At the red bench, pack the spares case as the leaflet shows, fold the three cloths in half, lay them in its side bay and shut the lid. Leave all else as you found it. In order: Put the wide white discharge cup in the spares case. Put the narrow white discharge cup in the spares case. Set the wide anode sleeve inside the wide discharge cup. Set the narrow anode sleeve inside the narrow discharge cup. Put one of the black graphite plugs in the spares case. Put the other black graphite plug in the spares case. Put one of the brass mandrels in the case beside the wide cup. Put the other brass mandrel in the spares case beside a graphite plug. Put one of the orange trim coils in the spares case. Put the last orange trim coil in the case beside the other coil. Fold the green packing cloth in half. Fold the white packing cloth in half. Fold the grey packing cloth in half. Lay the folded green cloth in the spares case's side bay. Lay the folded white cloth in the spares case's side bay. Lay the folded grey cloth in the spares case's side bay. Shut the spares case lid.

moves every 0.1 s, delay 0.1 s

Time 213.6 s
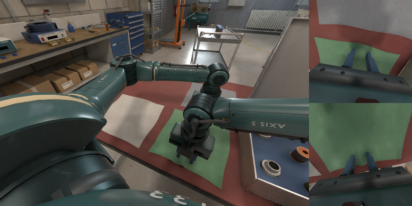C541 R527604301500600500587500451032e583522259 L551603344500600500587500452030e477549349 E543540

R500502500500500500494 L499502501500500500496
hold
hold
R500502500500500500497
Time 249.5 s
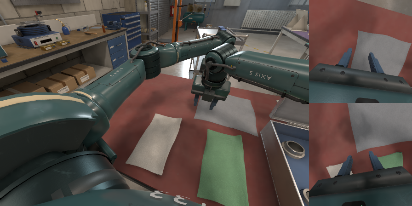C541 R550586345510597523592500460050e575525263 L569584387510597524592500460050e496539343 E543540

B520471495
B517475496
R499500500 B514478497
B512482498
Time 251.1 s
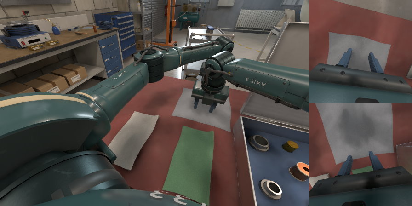C541 R553594347510597523592500461050e574530265 L571592390510597524592500461050e500543341 E543540

R503528503 L503528504
R501521501 L501522501
R500514501 L500515501
R500509500 L500510500
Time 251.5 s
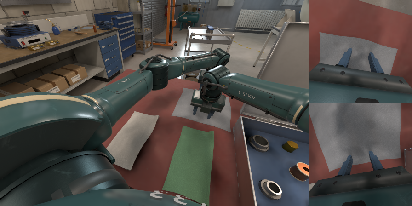C541 R553603348510597524592500461050e574536266 L571602391510597524592500461050e502547339 E543540

R500508500 L500508500
R500507500 L500506500
R500505500 L500504500
R500503500 L500504500
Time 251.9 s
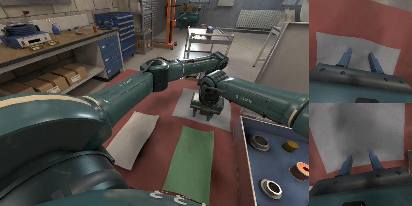C541 R553605348510597524592500461050e574537266 L571604391510597524592500461050e502549340 E543540

R500503500500500500500
hold
hold
R500504500500500500497 L500504500500500501497
R500504500500500500494 L500505500500500501494
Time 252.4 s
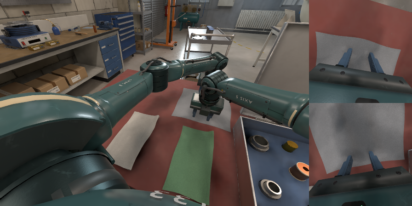C541 R553605348510596524592500461048e574537266 L572604391510597524592500461050e502549340 E543540

hold
R501505500499500500495
hold
hold
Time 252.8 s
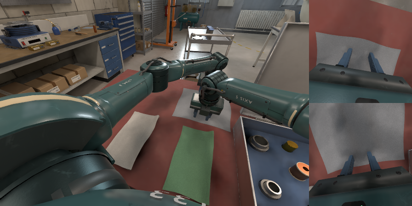C541 R553605348510596524592500461040e574537266 L572604391511596524592500461048e502549340 E543540

L498505501500500501496
hold
L498505501
L498505501500500502497
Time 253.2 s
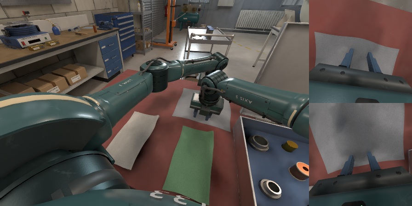C541 R553605348510597524592500461040e574537266 L572604391511596524592499461041e502549340 E543540

R501504500500500500495 L498505501500500502494
hold
hold
R500504500499500500500
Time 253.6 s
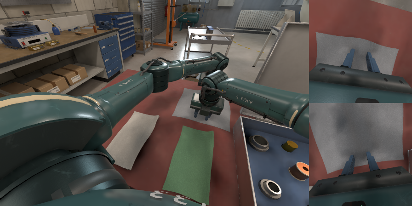C541 R554605348510596525592500461036e574537266 L572604391511596524592499461035e502549339 E543540

R500504500499500500494 L497505501500500501494
hold
L497505502
hold
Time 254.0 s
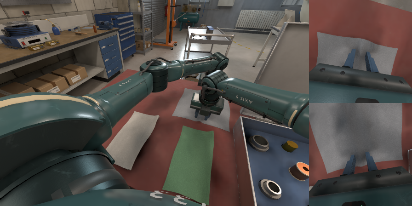C541 R554605348510597524592500461031e574537266 L572604391511596524592499461030e502549340 E543540

R500504500500500500494 L497505502499499501495
hold
hold
L498505501500500502497
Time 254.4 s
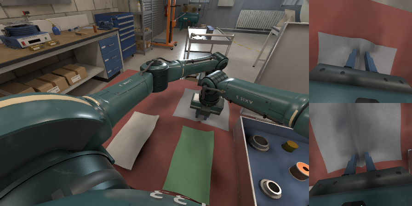C541 R554605348510596525592500461025e574537266 L572604391511597524592499461025e502549340 E543540

hold
L499505501500500501500
hold
R500504500499500500494 L498505501500500501496
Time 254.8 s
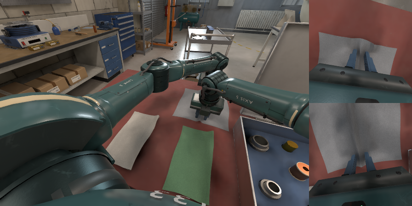C541 R554605348510596525592500461025e574537266 L572604391511597524592499461023e502549339 E543540

hold
hold
hold
R500504500500500500494 L498505501500500501494
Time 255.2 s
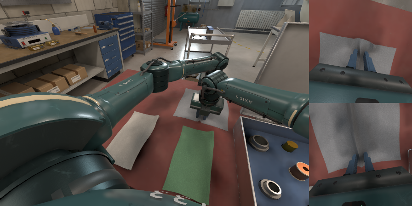C541 R553605348510596524592500461020e574537266 L572604391511596524592499461019e502549339 E543540

hold
R500504500499500500497 L498505501500500501497
hold
hold
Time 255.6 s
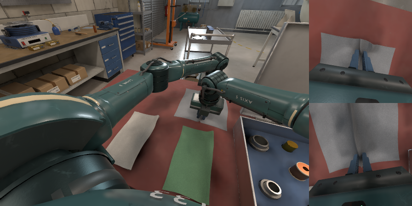C541 R553605348511597524592500461013e574537266 L572604391511596524592499461012e502549340 E543540

hold
R500504500500499500496 L498505502500499501496
hold
R500504500499500500497 L498505501500500501497
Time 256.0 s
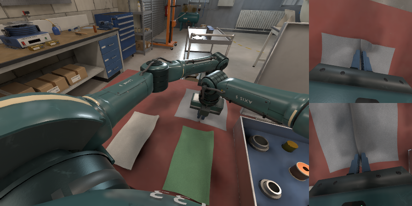C541 R553605348510596525592500461008e574537266 L572604391511596524592500461007e502549340 E543540

hold
R501504500500500500497
hold
L498505501499500501497
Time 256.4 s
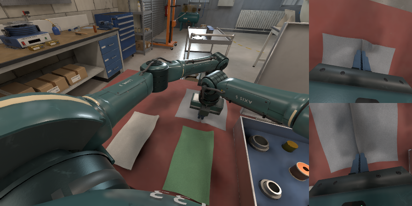C541 R553605348510596525592500461002e574537266 L572604391511596524592500461002e502549340 E543540

R501504500499500500504
hold
L499505501500500501504
hold
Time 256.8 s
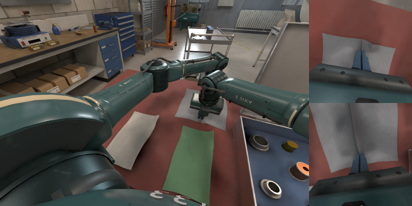C541 R553605348510596524592500461002e574537266 L572604391511597524592499461002e502549339 E543540

hold
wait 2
R501497500 L498498501
R501489500 L498490501
R500479500 L499479501
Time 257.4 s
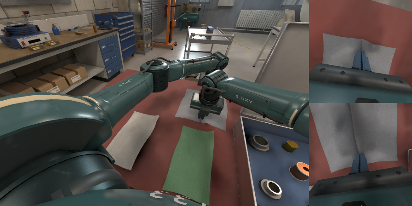C541 R553603348510597524592500461002e574536265 L571603391510597524592500461002e502548339 E543540

R499473500 L499472500
R496473501500500501500e500492499 L496472501e496483503
R492475501501500502500e499488499 L492475502501499502500
R487477503502500505500e499486497 L487476503502499506500
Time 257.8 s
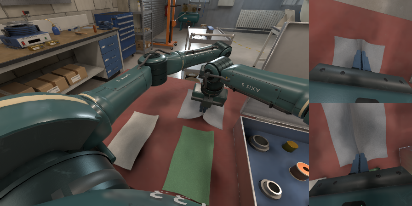C541 R552594348509597524592501461002e574532265 L570593391510597524592501461002e501543340 E543540

R483478504503500509500 L483478504504500509500
R479480504504500511500 L479480505504500510500
R477482505504500510500 L476482506504500510500
R475481505504500510500 L475481506504500511500
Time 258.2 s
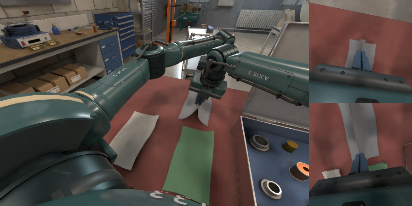C541 R543584350496595529591515462002e574527264 L561583393496595530591516462002e498537342 E543540

R475482505504500511500 L475481506504500511500
R475482506505500511500 L475482506505500511500
R475484507505500511500 L475484507505500510500
R480489506503500509500 L480489507504500508500
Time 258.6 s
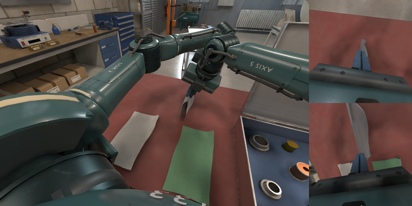C541 R533576353482592536587532463002e574527264 L551575396482592536587532463002e494533343 E543540

R487494505502500506500 L486493506502500506500
R493498502501500503500 L494498503501500504500
R497499501
hold
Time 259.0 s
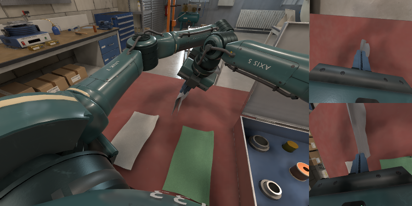C541 R529574354477590538585537463002e573528265 L547573397476590537585538464002e494532343 E543540

L500500500
hold
hold
hold
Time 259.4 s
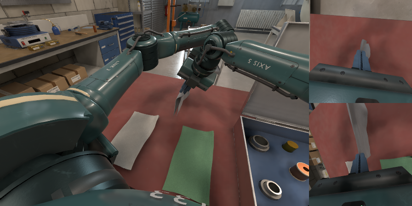C541 R529574354477590537585537463002e573528265 L547573397476590538585538464002e494532343 E543540

hold
hold
hold
hold
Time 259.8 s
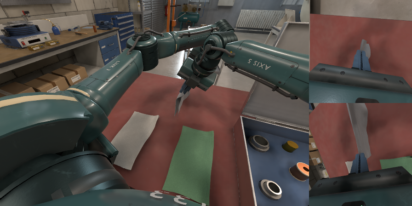C541 R529574354477590537585537463002e573528265 L547573397476590538585538464002e494532343 E543540

hold
hold
hold
hold
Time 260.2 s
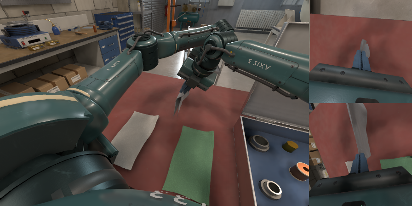C541 R529574354477590537585537463002e573528265 L547573397476590538585538464002e494532343 E543540

hold
hold
hold
hold
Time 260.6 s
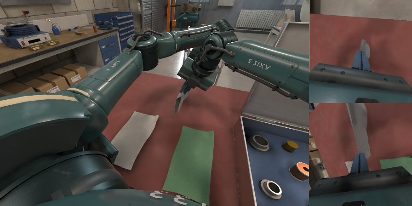C541 R529574354477590537585537463002e573528265 L547573397476590538585538464002e494532343 E543540

hold
hold
hold
hold
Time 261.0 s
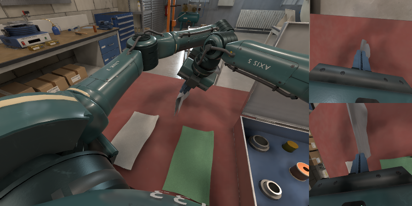C541 R529574354477590537585537463002e573528265 L547573397476590538585538464002e494532343 E543540

hold
hold
hold
hold
R505506498500500499500 L505506498500500498500
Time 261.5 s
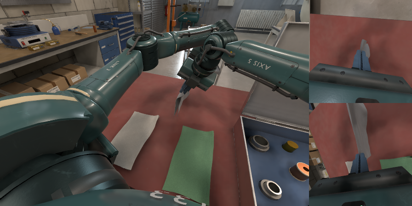C541 R529574354477590537585537463002e573528265 L547573397476590538585538464002e494532343 E543540

R510512496499500497500 L510512496499500496500
R515515494498500494500 L515515494498500494500
R518514492497500492500 L518514493497500493500
R522516490496500491500 L522516491496500492500
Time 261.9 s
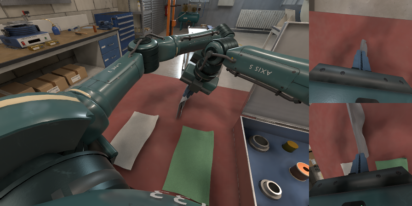C541 R535580352484592535588530463002e576528264 L553579395484592535588530463002e495535343 E543540

R525519490495500491500 L525520490496500490500
R527524489495500490500 L527524489496500489500e505509498
R527526489496500490500 L527526489496500489500
R526528489496500490500 L525527489496500490500
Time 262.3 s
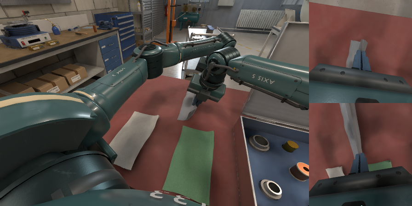C541 R546589347497596529591515461002e579529263 L564588390497596529591514462002e498539342 E543540

R523528491496500491500 L523529490496501491500
R519526493497500492500 L519526492497501492500
R514522494498500494500 L514522494498500494500
R509515496498500496500 L510516496498500496500
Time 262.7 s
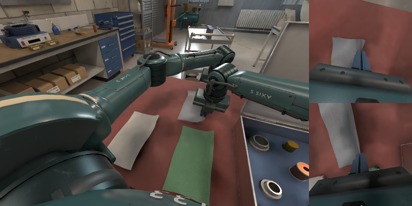C541 R554600344508597525592503461002e580532263 L572599387508596525592503461002e500545340 E543540

R506510498 L506510498
R503505499500500499500 L503505499500500499500
R501502499500500499500
R500499500
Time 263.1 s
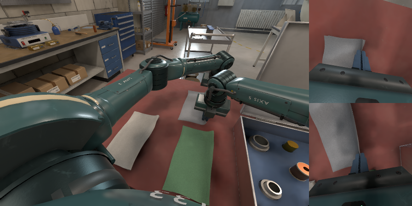C541 R556603343510597524592500461002e580533263 L574602386510597524592500461002e501547340 E543540

hold
hold
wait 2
L499499500
hold
